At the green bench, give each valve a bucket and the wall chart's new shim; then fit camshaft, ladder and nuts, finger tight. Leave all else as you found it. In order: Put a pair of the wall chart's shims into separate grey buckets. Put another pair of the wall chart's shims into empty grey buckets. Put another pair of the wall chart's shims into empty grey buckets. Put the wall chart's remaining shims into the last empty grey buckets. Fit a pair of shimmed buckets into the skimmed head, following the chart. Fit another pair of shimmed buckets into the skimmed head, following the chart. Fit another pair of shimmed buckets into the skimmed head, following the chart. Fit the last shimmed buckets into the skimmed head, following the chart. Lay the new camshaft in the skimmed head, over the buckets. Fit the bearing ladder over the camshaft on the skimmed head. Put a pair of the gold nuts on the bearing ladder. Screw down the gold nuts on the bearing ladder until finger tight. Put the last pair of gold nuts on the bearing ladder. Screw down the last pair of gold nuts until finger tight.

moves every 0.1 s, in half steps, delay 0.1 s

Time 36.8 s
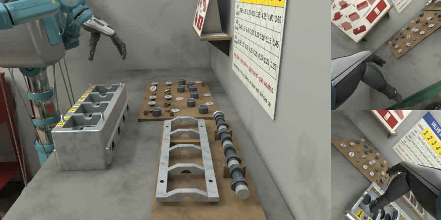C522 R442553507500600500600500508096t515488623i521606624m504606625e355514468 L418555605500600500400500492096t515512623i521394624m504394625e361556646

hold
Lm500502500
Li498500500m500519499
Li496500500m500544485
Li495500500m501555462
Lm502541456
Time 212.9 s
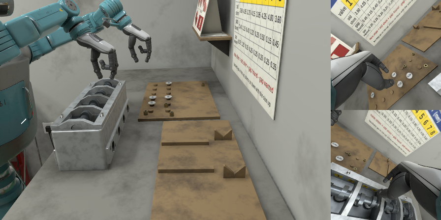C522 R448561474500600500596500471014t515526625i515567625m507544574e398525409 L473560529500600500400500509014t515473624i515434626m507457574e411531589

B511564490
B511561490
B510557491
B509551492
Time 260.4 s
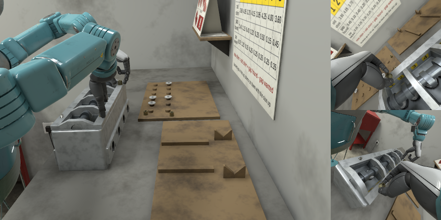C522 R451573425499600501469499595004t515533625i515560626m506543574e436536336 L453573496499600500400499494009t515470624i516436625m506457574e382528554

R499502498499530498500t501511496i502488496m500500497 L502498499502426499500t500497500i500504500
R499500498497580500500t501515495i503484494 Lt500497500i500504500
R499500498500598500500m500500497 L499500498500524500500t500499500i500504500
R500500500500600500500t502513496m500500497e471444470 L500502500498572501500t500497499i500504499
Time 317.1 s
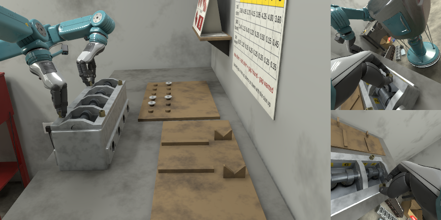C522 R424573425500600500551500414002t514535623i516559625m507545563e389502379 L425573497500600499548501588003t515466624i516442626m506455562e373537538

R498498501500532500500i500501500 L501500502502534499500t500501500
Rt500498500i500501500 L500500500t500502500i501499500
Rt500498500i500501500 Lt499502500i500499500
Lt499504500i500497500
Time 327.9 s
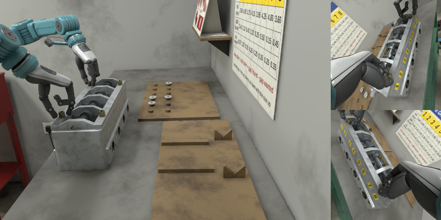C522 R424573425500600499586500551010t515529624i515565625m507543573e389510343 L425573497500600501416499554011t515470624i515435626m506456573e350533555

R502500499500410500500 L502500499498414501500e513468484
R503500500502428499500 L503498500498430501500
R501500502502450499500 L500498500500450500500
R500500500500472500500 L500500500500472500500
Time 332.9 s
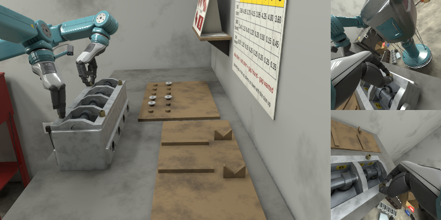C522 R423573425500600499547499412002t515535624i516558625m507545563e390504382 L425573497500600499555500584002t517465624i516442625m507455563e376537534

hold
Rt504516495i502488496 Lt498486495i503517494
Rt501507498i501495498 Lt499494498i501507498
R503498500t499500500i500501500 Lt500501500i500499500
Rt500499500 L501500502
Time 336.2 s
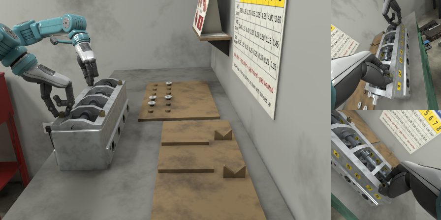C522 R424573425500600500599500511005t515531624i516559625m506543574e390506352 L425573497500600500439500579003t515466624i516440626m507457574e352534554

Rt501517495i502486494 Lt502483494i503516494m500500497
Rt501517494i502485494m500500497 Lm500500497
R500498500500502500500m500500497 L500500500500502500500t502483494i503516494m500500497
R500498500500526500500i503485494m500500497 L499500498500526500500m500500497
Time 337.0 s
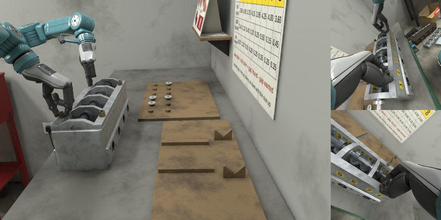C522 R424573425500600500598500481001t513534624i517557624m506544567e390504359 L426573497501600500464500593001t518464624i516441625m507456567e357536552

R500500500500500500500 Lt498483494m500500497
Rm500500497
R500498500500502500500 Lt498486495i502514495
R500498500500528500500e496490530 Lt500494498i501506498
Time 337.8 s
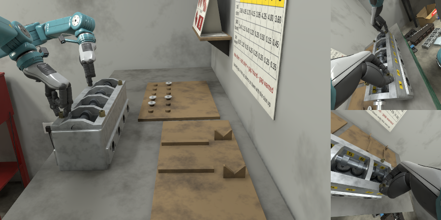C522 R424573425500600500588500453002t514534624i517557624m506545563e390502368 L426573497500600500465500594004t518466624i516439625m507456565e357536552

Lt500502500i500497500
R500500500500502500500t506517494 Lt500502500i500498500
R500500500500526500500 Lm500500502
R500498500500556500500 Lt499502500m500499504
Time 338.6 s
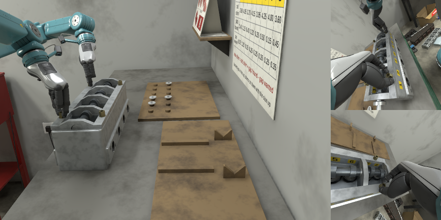C522 R424573425500600500570500429002t515534624i517557624m506545563e390503375 L425573497500600500465500594010t516471624i515435625m507456569e357536552

R501498502500504500500 Lm500500502
R501498502500528500500 Lm500500502
R501500502500556500500 Lm500500502
R501500502500550500500t506517494i501486495 Lm500500502
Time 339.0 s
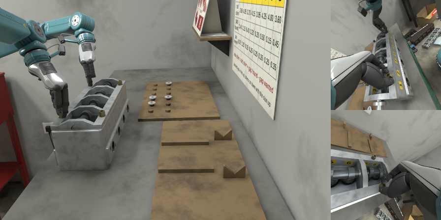C522 R424573425500600500560500420002t515534624i517557624m506545563e390503377 L425573497500600500465500594011t516471624i515435625m506456571e357536552

R501498502 Lm500500502
L500500500m500500502
hold
Rt506514495i502488495
Rt503506498i501495498
Rt500499500i500501500
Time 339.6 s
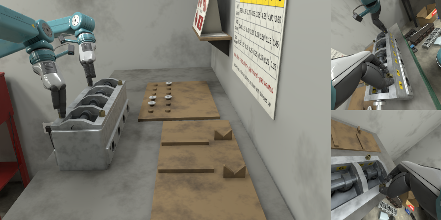C522 R424573425500600500546500411003t514534624i516558625m506545563e391505381 L425573497500600500465500594010t516471624i515435625m506457574e357536552

Rt500499500
Rt500498500i499501500
Rt500498500i499502500
Rt501497500i500503500
Rt500499500
Rt501499500i500502500m500501503
Ri500502500m500500505
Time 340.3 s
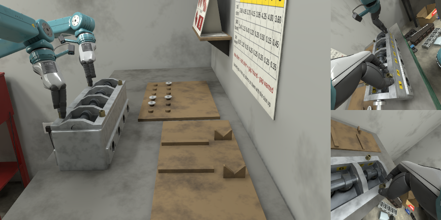C522 R424573425500600500546500411008t514530624i516562625m506545563e391505381 L425573497500600500465500594010t516471624i515435625m506457574e357536552

R500500500500498500500t501499500m500497506
R500500500500470500500m500499506
R500500500500432500500m500501504e493484453
R499500498500410500500m500501504
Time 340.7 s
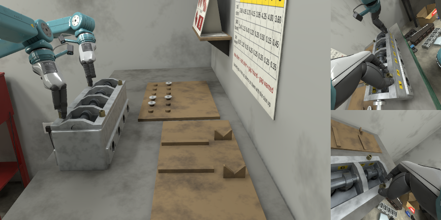C522 R424573425500600500554500416009t515530624i516564625m506543569e391504380 L425573497500600500465500594010t516471624i515435625m506457574e357536552

R499500498500404500500t500499501
R500500500500404500500e498502412
R500500500500408500500i499501500m500500501
R500498500500424500500
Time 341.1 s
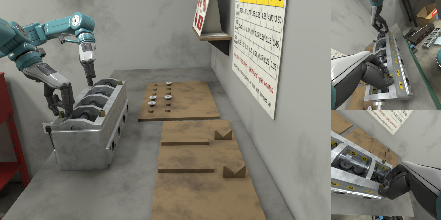C522 R424573425500600500595500469011t515528624i516564625m506544573e390503363 L425573497500600500465500594010t516471624i515435625m506457574e357536552

R500500500500446500500
R500502500500472500500
R500502500501490502500
hold
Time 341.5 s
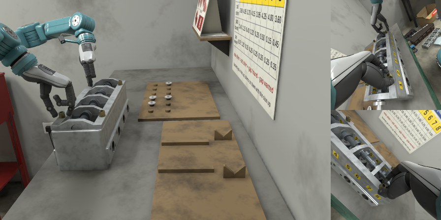C522 R424573425500600499599500511011t515528625i515565625m507544574e390506352 L426573497500600500465500594010t516471624i515435625m506457574e357536552

hold
Rt500503500
Rt500506500i500496501
Rt500506500
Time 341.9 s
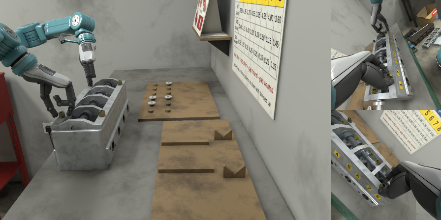C522 R424573425500600500599500511010t515530625i515565625m507544574e390507351 L425573497500600500465500594010t516471624i515435625m506457574e357536552

Rt500506500i501495500
Rt500502499
Rt500507497i501493497m500500499
R502500499t501513495i502488495m500500497
Rt502519493i503483493
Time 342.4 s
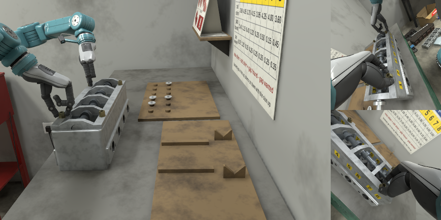C522 R424573425500600500599500511003t515534624i516559625m507544573e390507351 L425573497500600500465500594010t516471624i515435625m506457574e357536552

R500498500500502500500t502518494i503485495m500500497
R500498500500528500500m500500497e496482530
R500498500500556500500m500500497
R501498502499550498500i501485494m500500497
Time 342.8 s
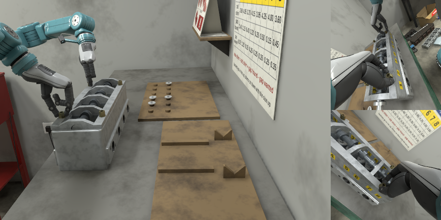C522 R424573425499600500600501497001t515535624i517558625m507544569e390505353 L425573497500600500465500594010t516471624i515435625m506457574e357536552

Rm500500497
hold
R500498497500500500500t506518494m500500497
R500500497500502500500
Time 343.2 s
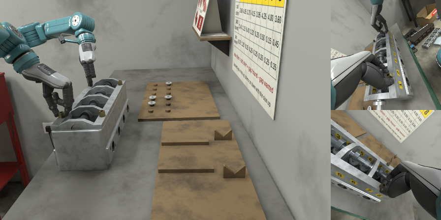C522 R424573425500600500598500481001t512534624i516558625m507544566e390504360 L425573497500600500465500594010t516471624i515435625m506457574e357536552

R500500497500526500500
R502498499500556500500t506518494i502486495m500501498
R500498500500550500500e498492549
R499500498500522500500
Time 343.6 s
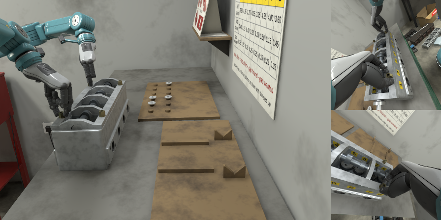C522 R424573425500600500591500458002t511534624i516557625m507545563e390503365 L425573497500600500465500594010t516471624i515435625m506457574e357536552

Rt509518494
hold
Rt508515495i502488496 Lt499502500i500498500
R499498498t503507498i501495498 Lt499505500i500496500
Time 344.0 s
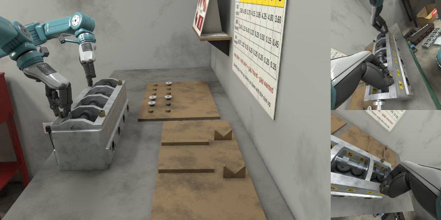C522 R424573425500600501588500453002t511534624i516558625m507545563e390502368 L425573497500600500465500594011t516471624i515435625m506457574e357536552

Rt499500500i500501500
Rt500499500
Rt500498500i499501500
Rt500498500i499502500
R500500500t501495500i500504500m500500501
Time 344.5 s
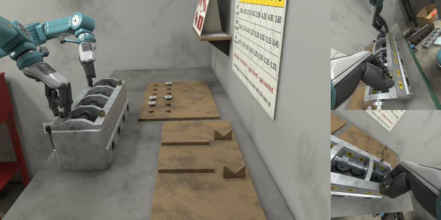C522 R424573425500600500588500453005t511532624i516560625m507545563e390502368 L425573497500600500465500594017t515476624i515431625m506457574e357536552

Rt503492500i500510500m500500502
Ri500508500m500498507
Rt503496500m500498508
Rm499499508
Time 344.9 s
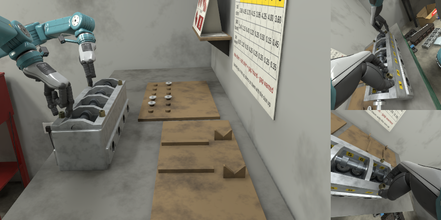C522 R424573425500600500589500454016t513525624i516568625m507545565e390502368 L425573497500600500465500594017t515476624i515431625m506457574e357536552

hold
Rt501498500i500502500 L500498500t500501500i500498500
R500486500t501493500i500507500m500500502 L500484500t500507500i500493500
R497468500t500487500i499512500 L499468498t500512500i500487500
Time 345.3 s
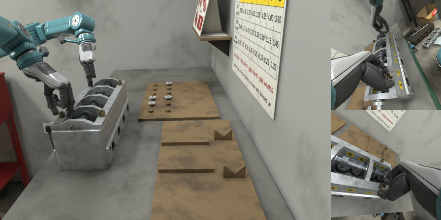C522 R424573425500600500589500454018t515524624i516570625m506543573e390502368 L425573497500600500465500594017t515476624i515431625m506457574e357536552

R483446499500502500500t500487500i500512500 L485446497t500513500i500487500
R465430496i500508500e486486496 L463430497e480468504
R445422495e459458483 L444422496
R433422489 L432422492
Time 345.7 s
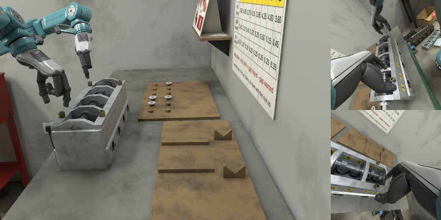C522 R420562425500600500588500453037t515511624i515583625m506543574e387499366 L422562497501600500465500594037t515489624i515417625m506457574e355532552

R430424492 L430426492
R435432493 L435432493
R452448494 L452448494
R468466496 L468466496
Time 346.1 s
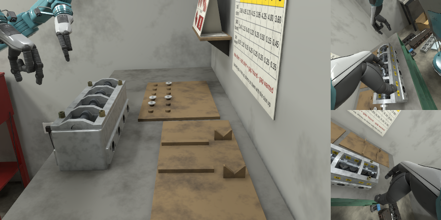C522 R406546423501600500588500453039t515509624i515584625m506543575e377490362 L408546495501600500465500594039t515490624i515416625m506457574e348527555

R483482499 L483482499
L494494500
hold
hold
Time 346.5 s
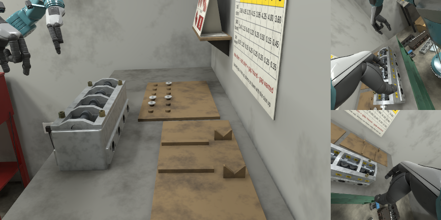C522 R401541422500600500588500453039t515509624i515584625m506543575e374488361 L403541495501600500465500594039t515490624i515416625m506457574e346525555

hold
hold
hold
hold
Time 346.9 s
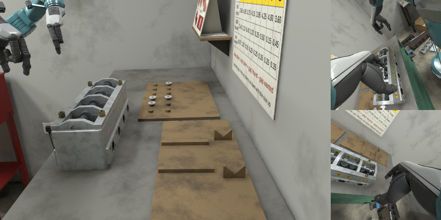C522 R402542422500600500588500453039t515509624i515584625m506543575e374488361 L403541495500600500465500594039t515490624i515416625m506457574e346525555

hold
hold
hold
hold
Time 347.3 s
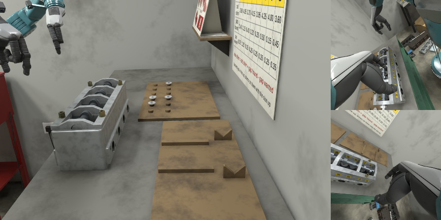C522 R402542422500600500588500453039t515509624i515584625m506543575e374488361 L403542495500600500465500594039t515490624i515416625m506457574e346525555

done
